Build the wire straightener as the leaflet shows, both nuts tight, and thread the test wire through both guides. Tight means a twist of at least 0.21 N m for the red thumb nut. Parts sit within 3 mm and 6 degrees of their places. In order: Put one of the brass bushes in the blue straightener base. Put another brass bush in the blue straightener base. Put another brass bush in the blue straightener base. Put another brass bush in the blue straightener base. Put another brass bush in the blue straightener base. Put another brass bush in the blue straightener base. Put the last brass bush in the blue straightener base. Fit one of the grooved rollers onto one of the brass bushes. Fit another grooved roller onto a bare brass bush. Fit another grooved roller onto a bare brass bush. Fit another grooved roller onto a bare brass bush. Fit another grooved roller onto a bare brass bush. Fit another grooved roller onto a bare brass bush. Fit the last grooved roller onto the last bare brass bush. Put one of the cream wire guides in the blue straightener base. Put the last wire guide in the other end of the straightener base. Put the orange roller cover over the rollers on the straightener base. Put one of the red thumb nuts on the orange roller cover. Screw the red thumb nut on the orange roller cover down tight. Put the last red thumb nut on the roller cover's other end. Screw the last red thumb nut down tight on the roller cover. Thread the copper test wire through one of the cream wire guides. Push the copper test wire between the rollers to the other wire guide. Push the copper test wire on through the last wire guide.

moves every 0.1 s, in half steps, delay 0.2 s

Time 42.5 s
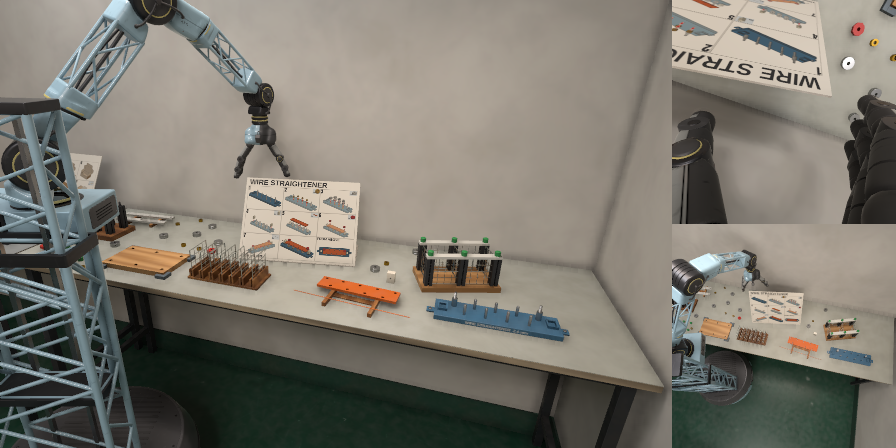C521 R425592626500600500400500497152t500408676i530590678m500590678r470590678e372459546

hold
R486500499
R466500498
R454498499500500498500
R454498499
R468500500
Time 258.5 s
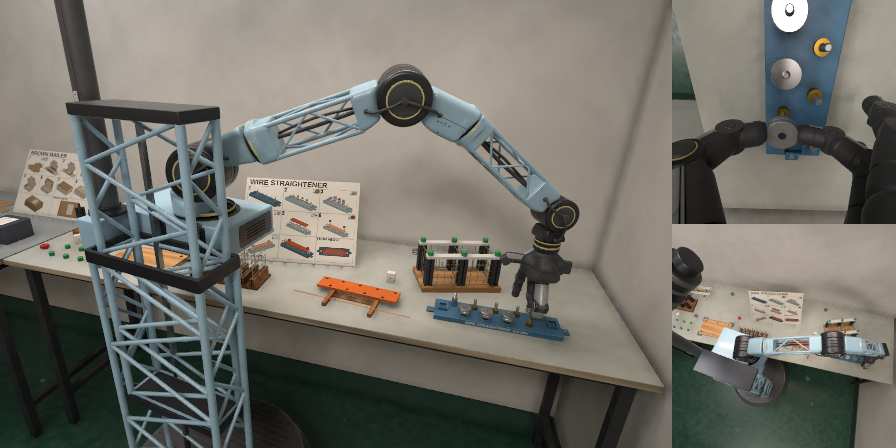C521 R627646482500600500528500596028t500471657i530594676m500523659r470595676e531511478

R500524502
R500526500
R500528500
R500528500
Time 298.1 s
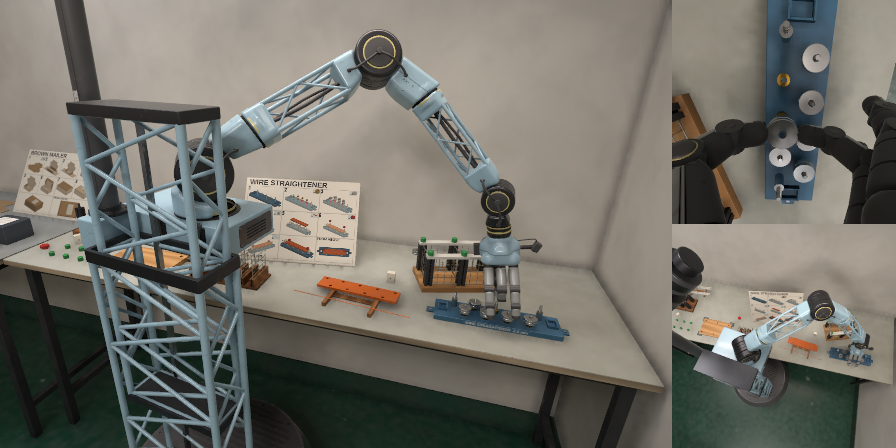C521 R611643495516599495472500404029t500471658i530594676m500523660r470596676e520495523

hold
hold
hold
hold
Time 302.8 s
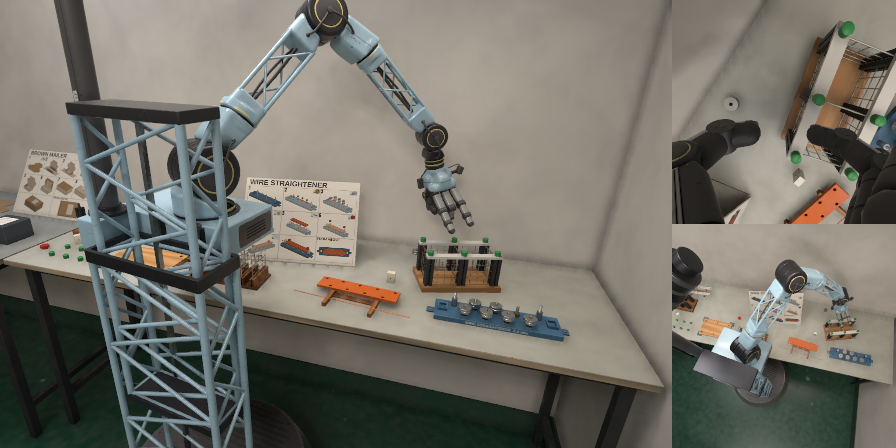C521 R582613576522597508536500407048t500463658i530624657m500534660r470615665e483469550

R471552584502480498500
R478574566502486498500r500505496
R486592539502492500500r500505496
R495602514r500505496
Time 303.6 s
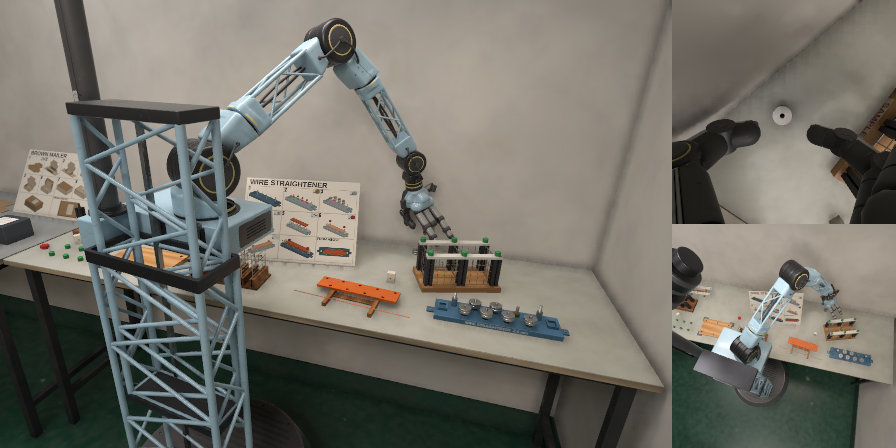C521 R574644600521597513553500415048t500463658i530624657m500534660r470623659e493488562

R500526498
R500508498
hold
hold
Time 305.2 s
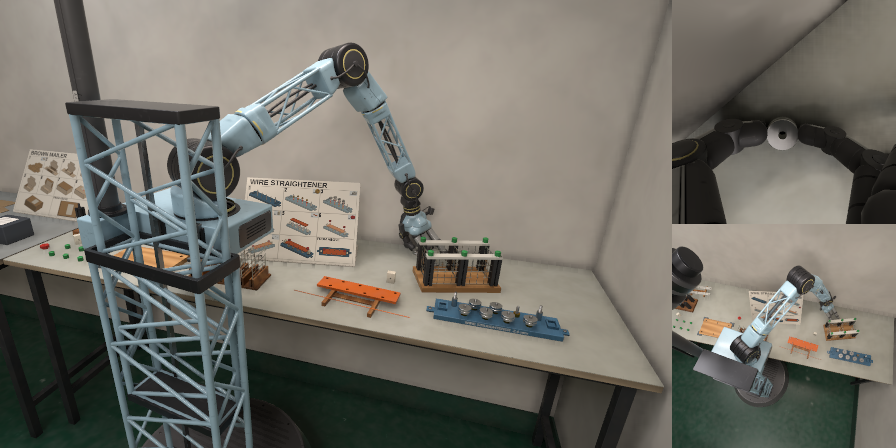C521 R574660599522597513553499415031t500470658i530624657m500524660r470626656e499498564

Ri500492506r500493506
R498500500t500505499i500492506m500493498r500493506
R498488502i500492506r500493506
R498470502t500505498i500492505r500493506
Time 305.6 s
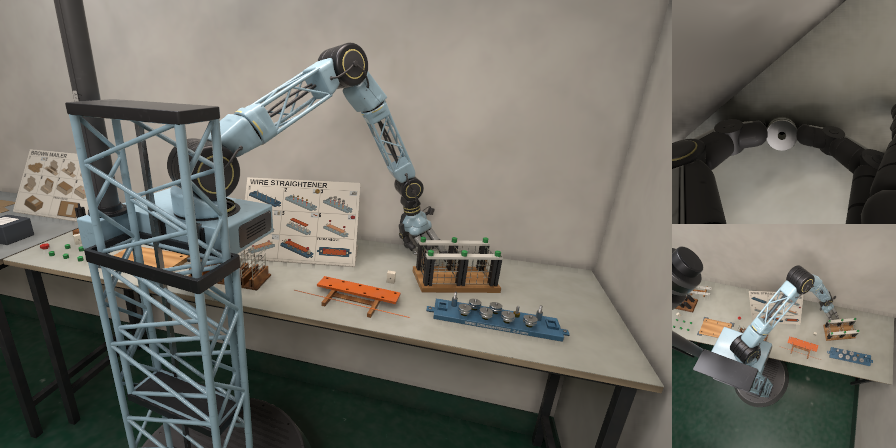C521 R574660599522597513553499415028t500471657i530615664m500523659r470624657e499498564

R500440500t500505499i500492505r500492506
R502412498t500503499i500492505m500496498r500492506e471440478
R500396500i500493504r500492505e461434478
R500390500i500496502m500495498r500492505e455434481
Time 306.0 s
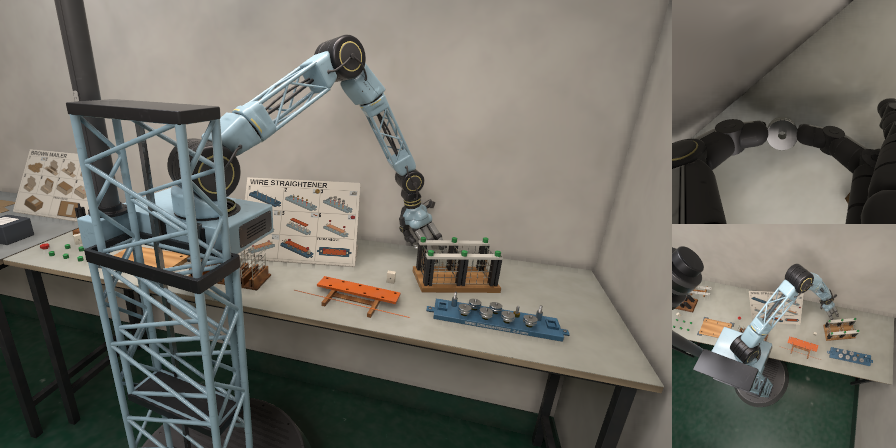C521 R574651599522597514553500415028t500471658i530606670m500523660r470616664e497493562

R502388496500502500500i500497501m500494498r500492505
R507390488500506500500t500504498i500496502m500493497r500492505
R518404463498514502500i500496502m500492497r500492505
R528422438498520502500t500505498i500496502r500492504
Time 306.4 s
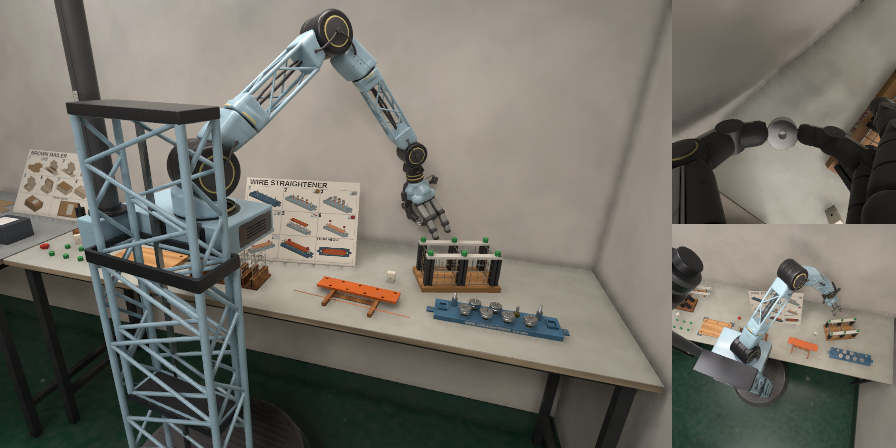C521 R575624598523596514551500414028t500471658i530600674m500523660r470604671e485475556

R539448417500524500500m500492497r500494503
R544470403500524500500i500498501r500496502
R546486401498526502500i500498501r500497501
R548496401498526500500
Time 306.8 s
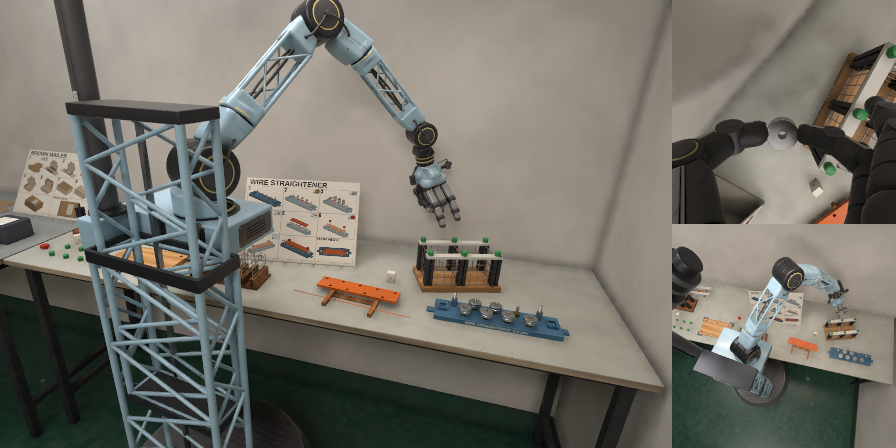C521 R581613584524596511538500407028t500472658i530596675m500523660r470597675e482469552

R546500401500526500500
R546500397500526500500
R548498397498528500500
R546498399498528500500
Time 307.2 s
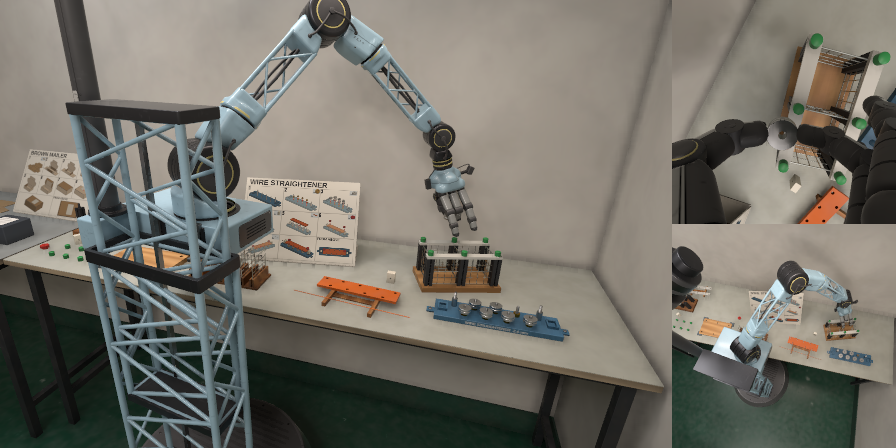C521 R592612559525597505517501401028t500472658i530595676m500523660r470594676e488470545

R546500403500526498500
R546504399500526498500
R546508399498526500500
R546510401498526500500
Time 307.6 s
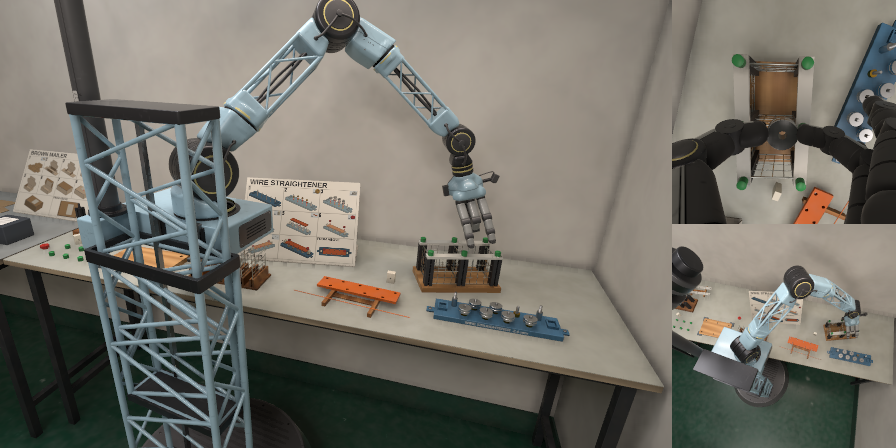C521 R603612537526597499496500400028t500472658i530595676m500523660r470594676e495473541

R546516401500524500500
R546522403500522498500e548530463
R542532403500518498500e550534461
R540542409500512498500e551540459
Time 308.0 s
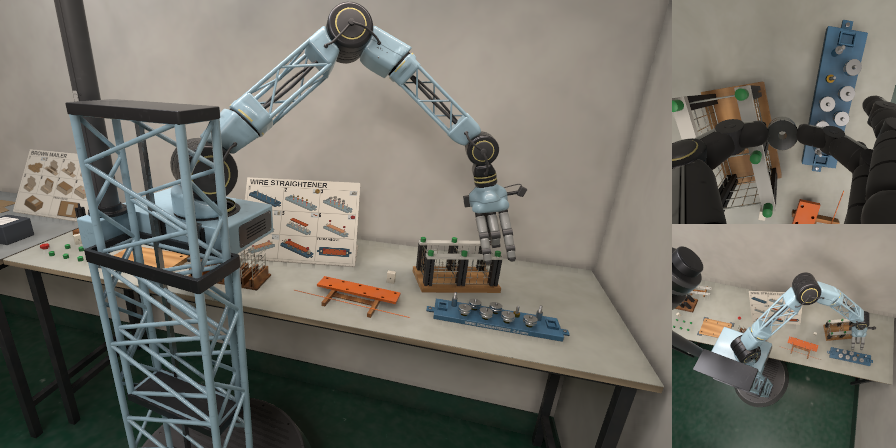C521 R613616515525597494478500403028t500472658i530595676m500523660r470594676e504480535

R537556417500506500500
R533570426
R525584444
R516590463
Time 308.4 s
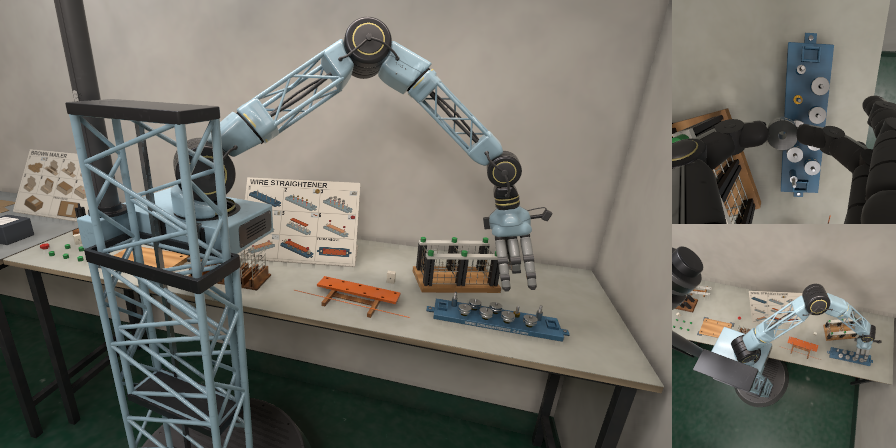C521 R621628497524597493472500404028t500472658i530595676m500523660r470594676e516490525

R509576481
R502554494
R498526500
R498508502
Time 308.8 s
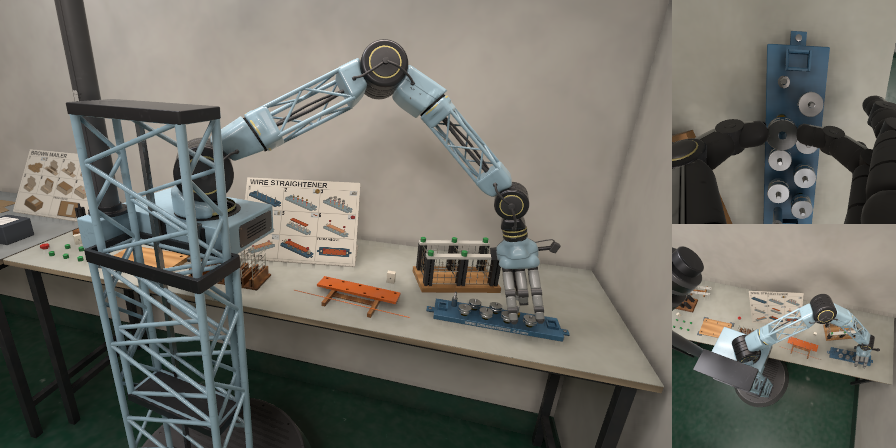C521 R624644491524597493472500404028t500472658i530595676m500523660r470594676e524501521

hold
hold
R500508502
R500518502
R500524502
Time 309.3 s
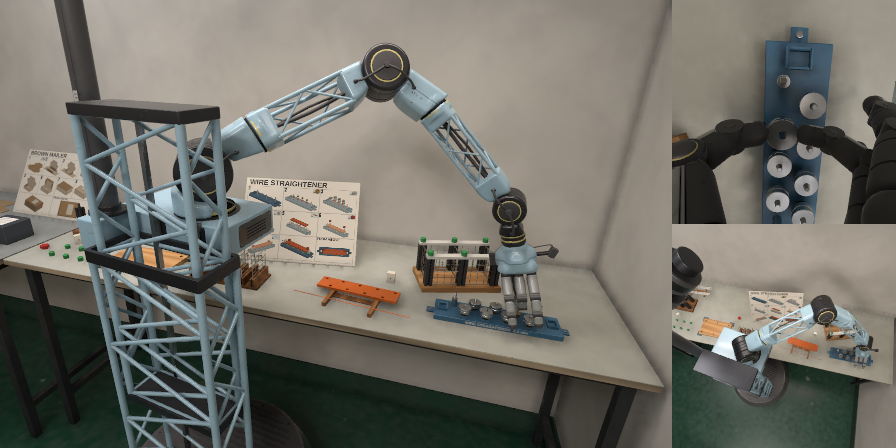C521 R624646491525597493472500404028t500472658i530595676m500523660r470594676e524501521

R500524500
R500526500
R500526500
R500514500
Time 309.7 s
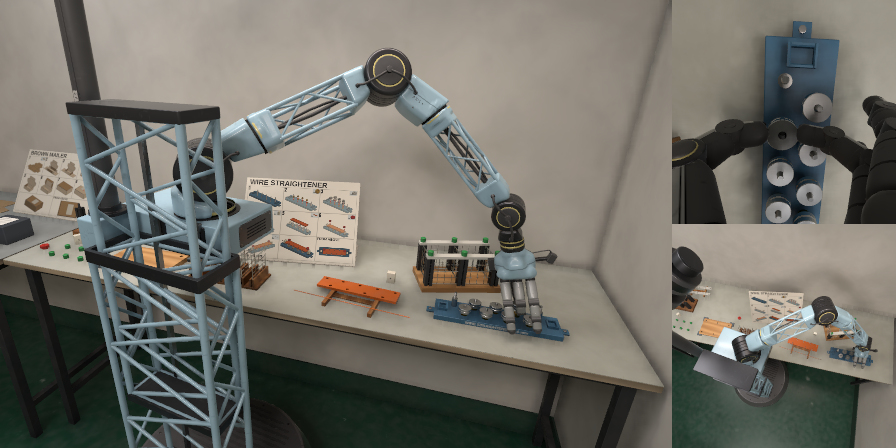C521 R624651492524597493472500404028t500472658i530595676m500523660r470594676e526506520

hold
hold
hold
hold
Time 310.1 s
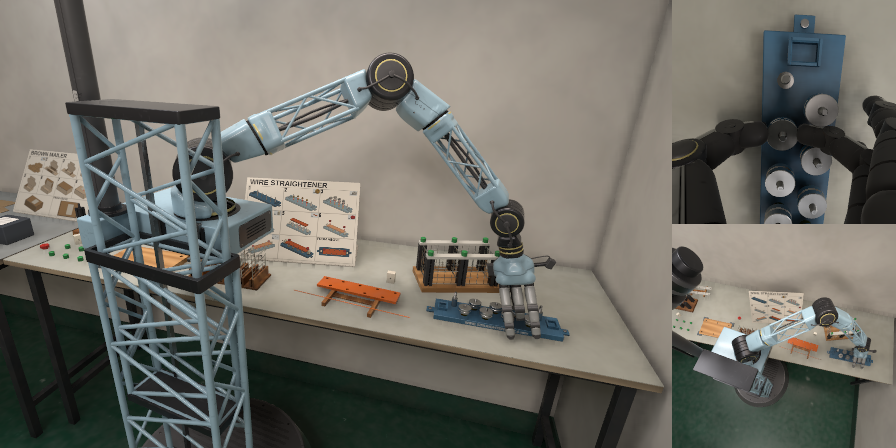C521 R624654492525597493472500404028t500472658i530595676m500523660r470594676e527507520

Rt500503499m500494498
Rt500501499m500498499
R500498500t500499500m500501500
hold
R500496500t500499500
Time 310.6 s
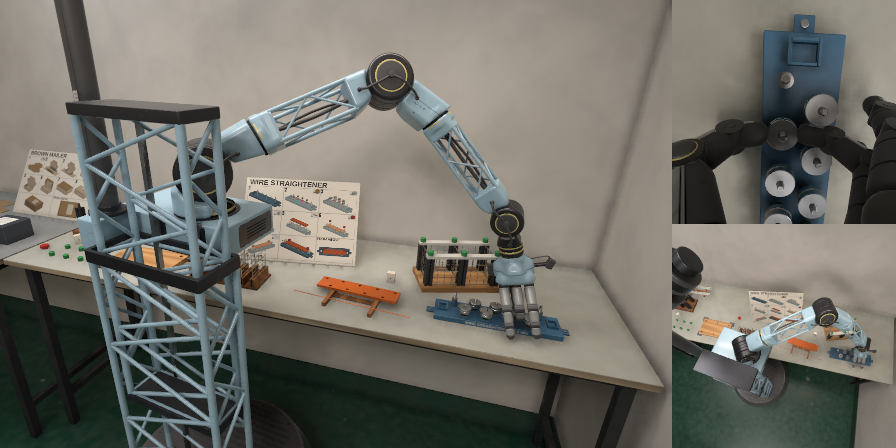C521 R624654492525597493472500404029t500471658i530595676m500524660r470594676e527507520

R498492500t500499500m500501500
R496478498t500497500m500503500
R492462499t500493500i500510495m500508500r500510495
R476454500t500494500i500517491m500508500r500517491
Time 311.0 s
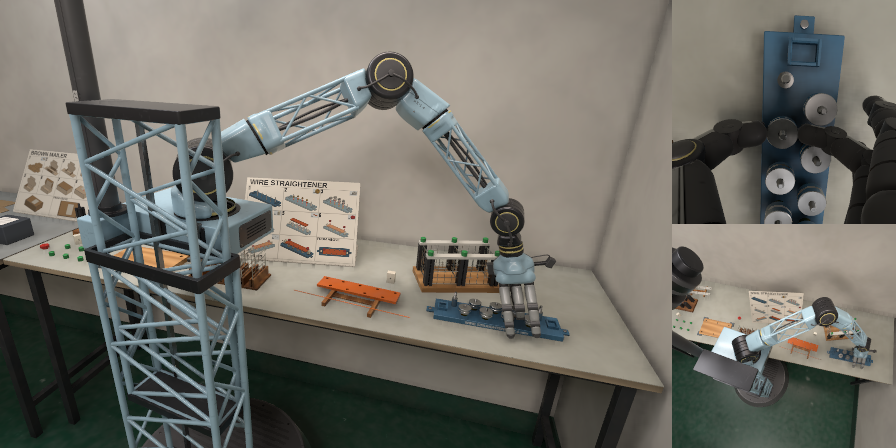C521 R624653492525597493472500404032t500470658i530595676m500525660r470594676e527506520

R460456501t500497500i500517490r500517490
R458470501i500516489r500516490
R464488500i500514490r500513491
R480500499i500510492r500510492
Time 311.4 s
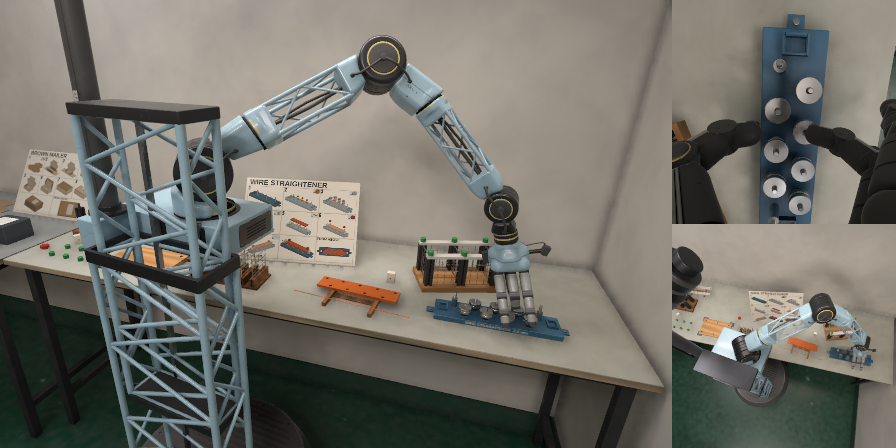C521 R616643491525597493472500404045t500465657i530614665m500533660r470614665e521495521

hold
R498500500i500503498r500503497
Rr500504496
Rt500500501r500504496
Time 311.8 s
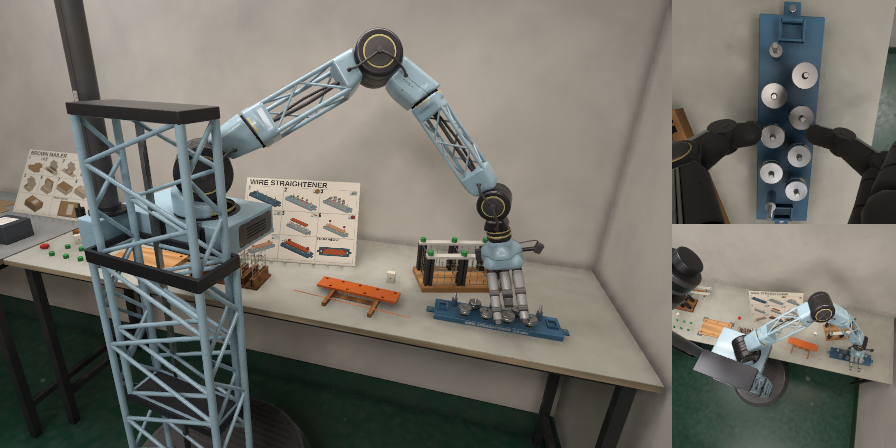C521 R614643491525597493472500404046t500465657i530624657m500533660r470621660e520493520

Rt500494507i500495504m500506506r500499500
Rt500479517i500489509m500524516r500492506
Rt500462519i500478515m500544518r500482512
Rt500453511i500475514m500546510r500477513
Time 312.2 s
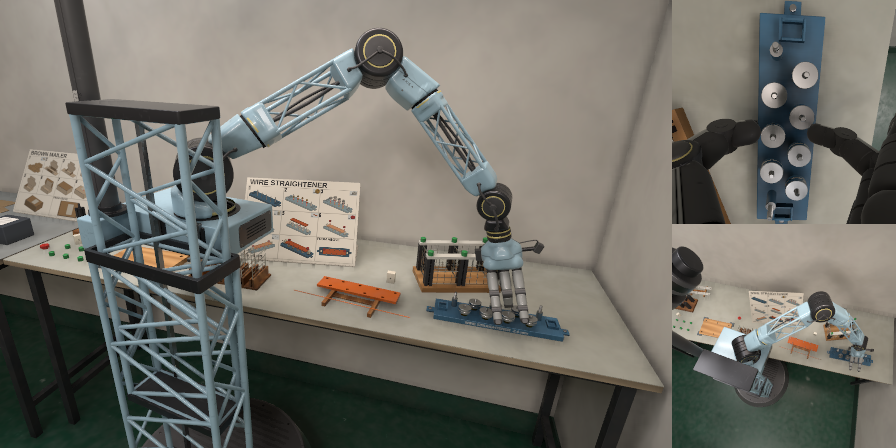C521 R614643492525597493472500404063t500457666i530617664m500543669r470616665e520493521

Rt500464502i500482508m500530501r500484507
Ri500493502m500513498
Rt500492498
Ri500501499r500500499
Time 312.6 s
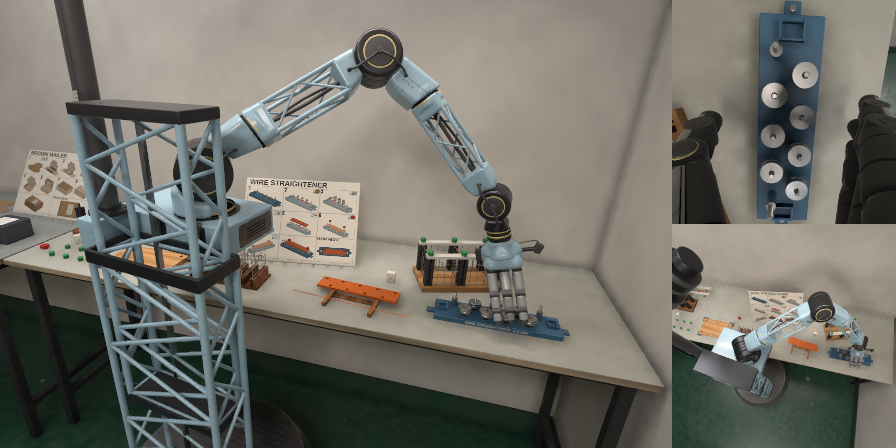C521 R614643492525597493472500404152t500412677i530590680m500588679r470591679e520493521

R500496500t500500499i500499499m500498500r500498500
R500476500t500505500i500495500m500495500r500494501
R500450500t500508500i500492500m500492500r500492500
R500422500t500510500i500490500m500491500r500490500
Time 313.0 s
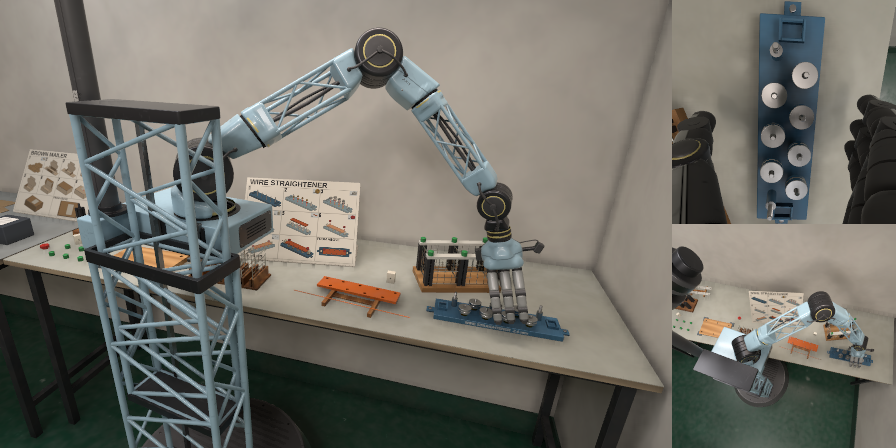C521 R614641491525597493472500404152t500410676i530588678m500587678r470588678e519492521

R500404500t500510500i500490500m500490500r500490500
R500394500t500509499i500490499m500490499r500490499
R498392500t500507499i500490499m500490499r500490499
R490396507t500506500i500490500m500490500r500490500
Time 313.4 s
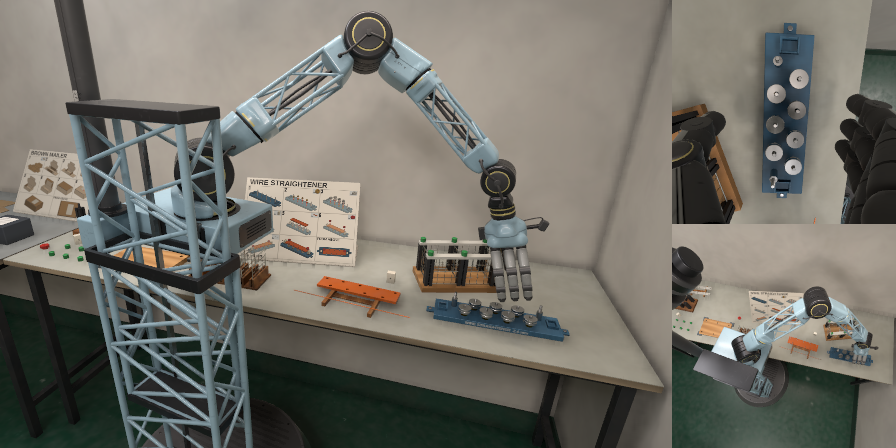C521 R614624492525597493472500404132t500421676i530576679m500576679r470576679e513485522

R477404515t500506500i500490500m500490500r500490500
R452434535t500507500i500489500m500489500r500489500
R431466552t500508500i500489500m500489500r500489500
R429488553500496502500t500509500i500489500m500489500r500489500
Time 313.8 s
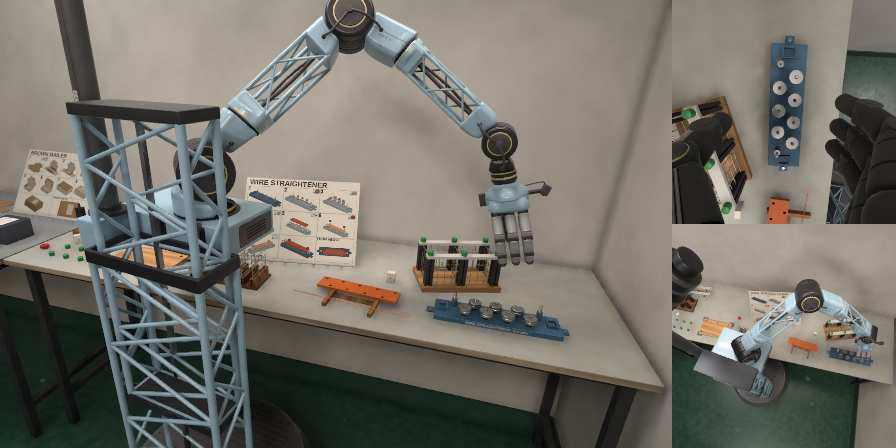C521 R608602495525597493472501404108t500429676i530561678m500561678r470561678e499470525

R441496544500490504500t500510500i500489500m500489500r500489500
R454500533501480508500t500510500i500489500m500488500r500489500
R462500528501470512500t500510500i500489500m500488500r500489500e488482475
R465502524501466514500t500510500i500489500m500488500r500488500
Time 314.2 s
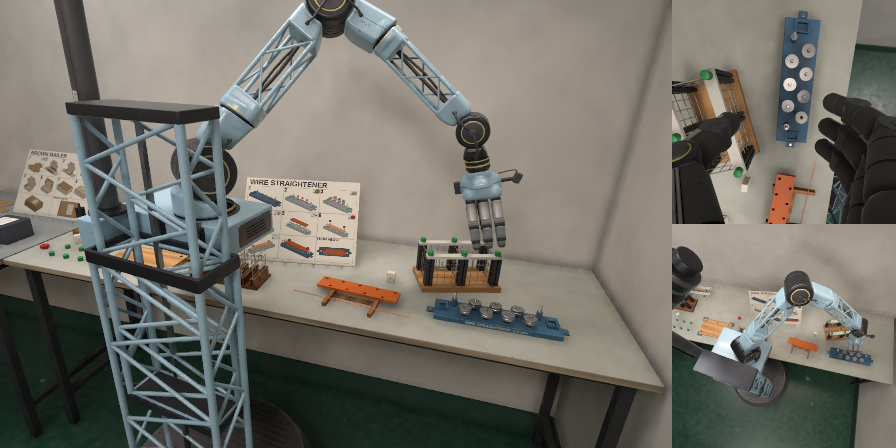C521 R596600504524597495477500403088t500438676i530549678m500549678r470550678e491464528

R467500522501466514500t500510500i500488500m500489500r500488500
R470500526501466514500t500510500i500495500m500495500r500495500
R469500524501466514500t500511500i500495500m500496500r500496500
R471498520499466514500t500511500r500497500
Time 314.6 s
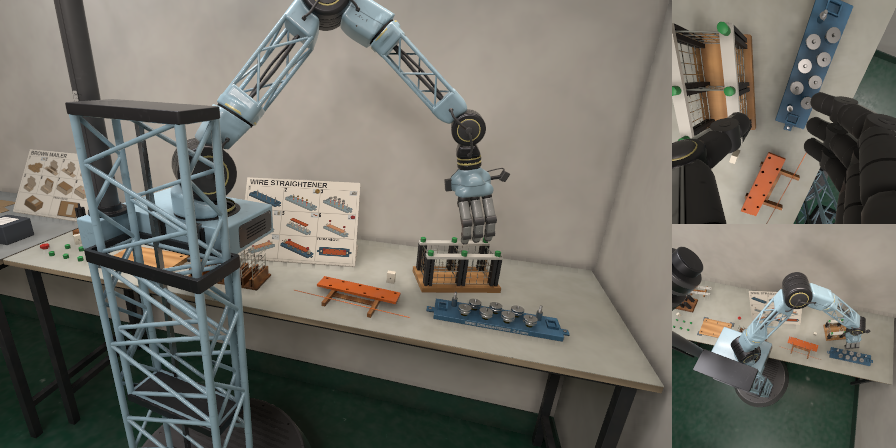C521 R587600511514599500506500400061t500451676i530535678m500535678r470535678e488460523

R471498522497464514500t500511500
R471500524497466512500t500503499i500497500m500498500r500497500
R471502524497466512500t500501499i500499500m500499500r500499500
R469500522495466512500t500503500
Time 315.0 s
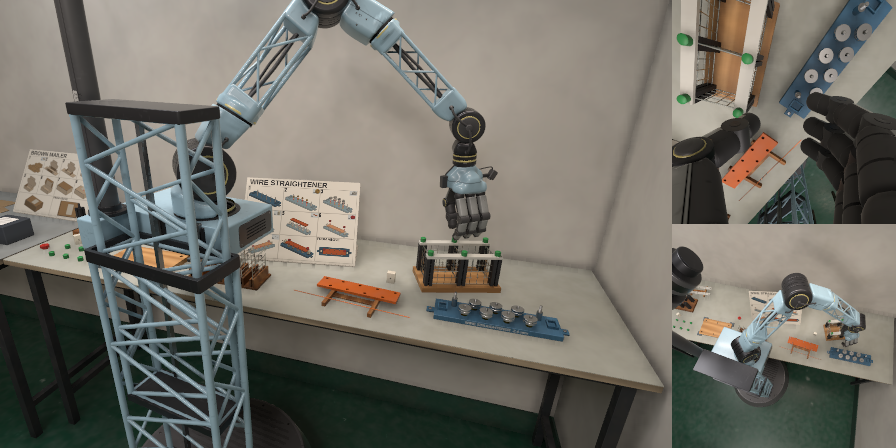C521 R581600516505600501532500405047t500462676i530532678m500533678r470532678e487459522

R469500522495466512500t500504500i500499500m500499500r500499500
R471500524495466512500t500501500i500501500m500501500r500501500
R471500524493466512500t500501500m500501500
R469500524491466511500t500501500
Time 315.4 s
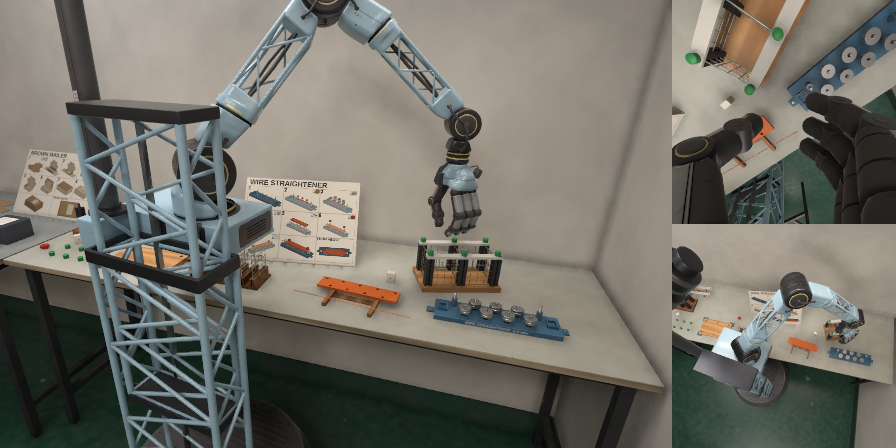C521 R574600520496600497556500417045t500464676i530532678m500532678r470531678e487459523

R470500526491466509500
R468500526491466509500
R468502526491464509500
R468500526491464509500
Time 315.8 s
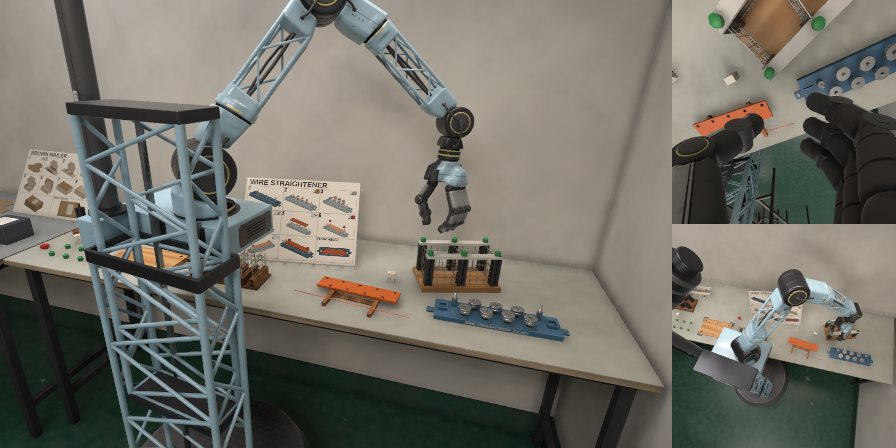C521 R567600525491599489575499434045t500465676i530533678m500533678r470532678e484458527

R468500526491466509500
R466500526488466507500
R462500530488468505500
R452500537492478503500
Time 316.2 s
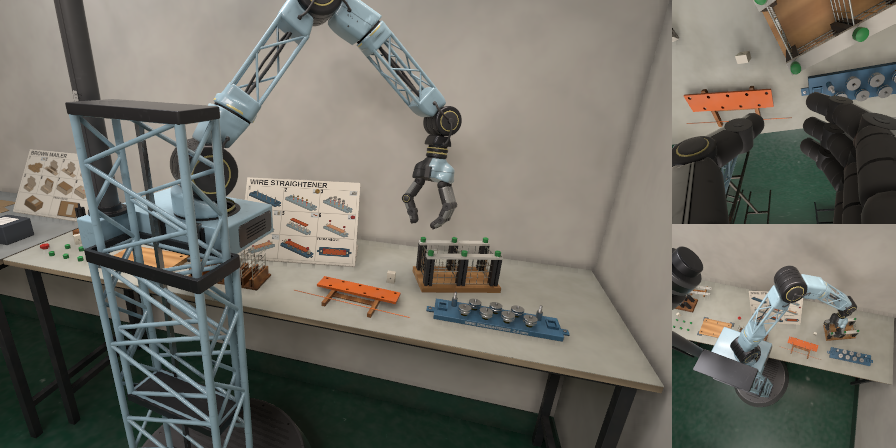C521 R560600531490597479590500457045t500465676i530533678m500533678r470533678e481458531

R443504542496490502500
R435520546
R433542548
R456570535e512520529
